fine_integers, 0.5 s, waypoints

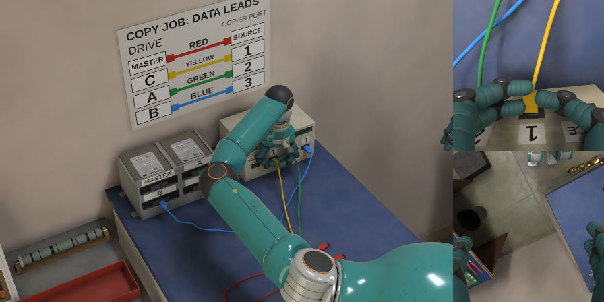R 333 -163 324, 0 0 -100, 0 100 0, 126, tips 0 -75 146, 12 74 147, -12 74 147. L 623 246 38, 8 0 -100, -25 97 -2, 4, tips 0 15 129, 12 -4 130, -12 -10 129. Base. Camera -852 407 1290, 78 -1 -63, -4 -100 -4
33296,-16299,32441,26,31400,33,12610,0,-7488,14559,1151,7362,14674,-1152,7363,14674,62341,24568,3769,-3907,30375,-227,434,0,1471,12906,1152,-355,12982,-1151,-992,12860,0,0,0

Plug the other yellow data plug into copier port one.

33430,-16333,32397,25,31412,39,12610,0,-7487,14560,1151,7360,14675,-1152,7360,14675,63187,25130,3811,-3869,30322,-238,0,0,56,12000,1151,662,12366,-1151,-186,12450,17,-4,-5
